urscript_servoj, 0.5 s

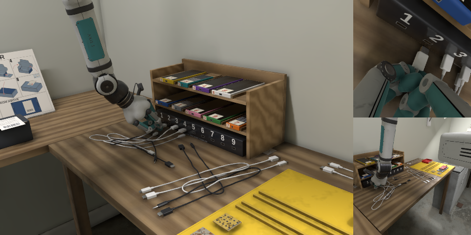R joints -30 69 97 43 -28 88, 638 244 17, 64 0 -77, -18 -97 -15, 5, tips 0 -7 145, -21 7 91, 6 9 147, 14 2 116, 11 -9 116. Torso joints 838. Base. Camera 159 -779 459, 45 82 -34, 86 -50 -7
servoj([-0.5264, 1.2000, 1.6882, 0.7552, -0.4850, 1.5361])
rq_move(246)
set_thumb([0.000, -0.007, 0.145])
set_index([-0.021, 0.007, 0.091])
set_middle([0.006, 0.009, 0.147])
set_ring([0.014, 0.002, 0.116])
set_little([0.011, -0.009, 0.116])
set_torso([0.838])
set_base([0.000, 0.000, 0.0000])

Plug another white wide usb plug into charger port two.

servoj([-0.5261, 1.2050, 1.6727, 0.7719, -0.4823, 1.5240])
rq_move(255)
set_thumb([0.000, 0.000, 0.141])
set_index([-0.020, 0.007, 0.093])
set_middle([0.004, 0.005, 0.145])
set_ring([0.014, -0.004, 0.112])
set_little([0.014, -0.006, 0.111])
set_base([0.000, 0.000, 0.0001])
